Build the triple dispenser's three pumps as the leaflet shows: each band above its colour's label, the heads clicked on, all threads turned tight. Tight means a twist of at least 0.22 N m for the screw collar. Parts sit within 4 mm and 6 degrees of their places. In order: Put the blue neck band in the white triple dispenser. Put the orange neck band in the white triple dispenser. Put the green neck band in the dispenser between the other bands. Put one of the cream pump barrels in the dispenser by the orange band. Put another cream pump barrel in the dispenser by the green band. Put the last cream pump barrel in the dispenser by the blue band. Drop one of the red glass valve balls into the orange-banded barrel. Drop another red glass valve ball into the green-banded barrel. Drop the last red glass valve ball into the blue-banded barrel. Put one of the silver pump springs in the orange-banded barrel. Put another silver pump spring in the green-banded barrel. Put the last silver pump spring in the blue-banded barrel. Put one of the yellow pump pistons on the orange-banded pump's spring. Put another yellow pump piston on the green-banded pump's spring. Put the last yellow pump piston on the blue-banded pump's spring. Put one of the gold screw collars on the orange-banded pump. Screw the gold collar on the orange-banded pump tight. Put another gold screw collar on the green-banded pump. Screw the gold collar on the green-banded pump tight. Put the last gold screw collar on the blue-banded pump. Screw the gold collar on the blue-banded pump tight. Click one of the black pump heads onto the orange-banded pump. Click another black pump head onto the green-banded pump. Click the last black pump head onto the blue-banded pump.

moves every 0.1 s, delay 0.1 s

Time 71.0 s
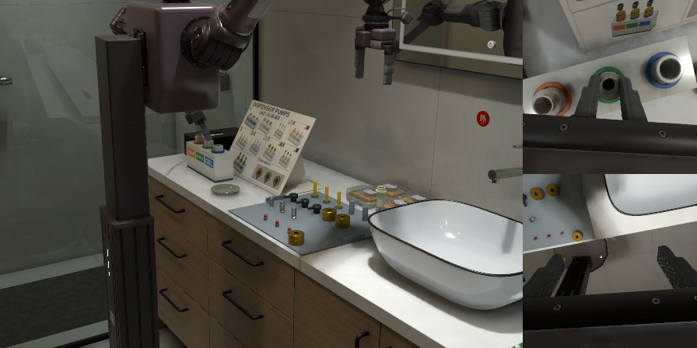C517 R571565665500600500543500410110e518489612 L452653865542591508518500402036e388541810

hold
L500493498
L500483498
L505479492500501499506
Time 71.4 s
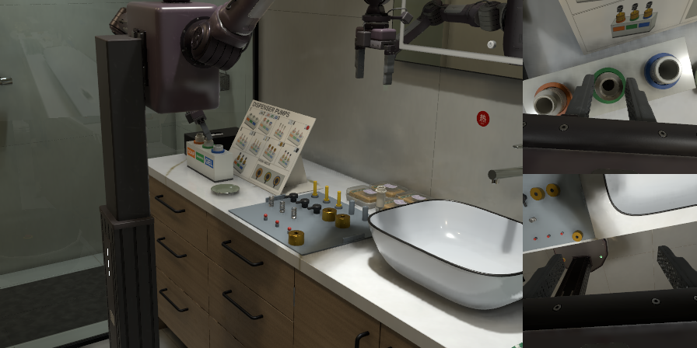C517 R572565665500600500543500410110e518489612 L452650865542591508518500402036e387540809

L515483482500501498500
L526489472500501498500
L533495464500502498500
L537499460500502498500
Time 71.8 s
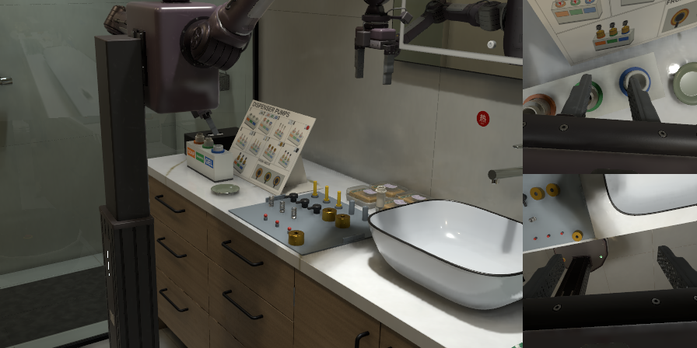C517 R571565665500600500543500410110e518489612 L460645856544589507516500401042e384539808

L538500458501502498500
L538499458501502498500
L538499458500502498500
L538499459500503498500
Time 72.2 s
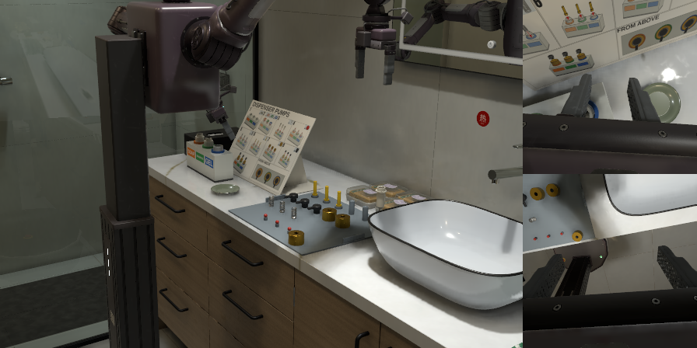C517 R572565665500600500543500410110e518489612 L477645838547588506513500401042e387539809

L538499459500503498500
L538500459500502498500
L538500458500502498500
L538499458501502497500
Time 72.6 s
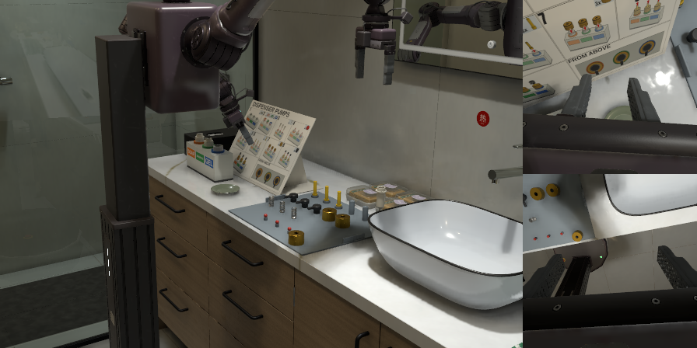C517 R572565665500600500543500410110e518489612 L496645817550587504509500400042e398544815

L537499459501502497500e533510511
L537499459500502498500e540509510
L538498459500502498500
L536500459500502498500
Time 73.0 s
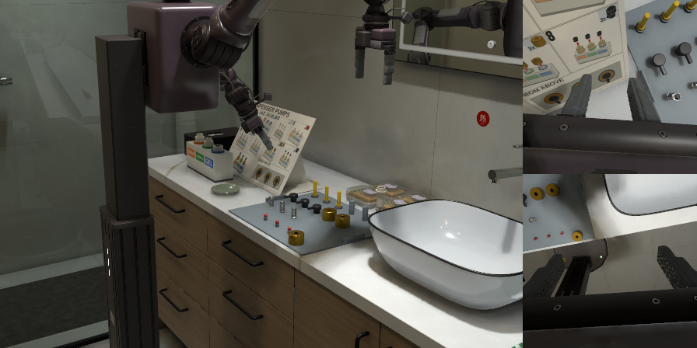C517 R571565665500600500543500410110e517489612 L511645801553585503507500400042e409548818

L537500459500502498500
L537500459500502498500
L537499459500502497500
L537499459500502497500e549511492
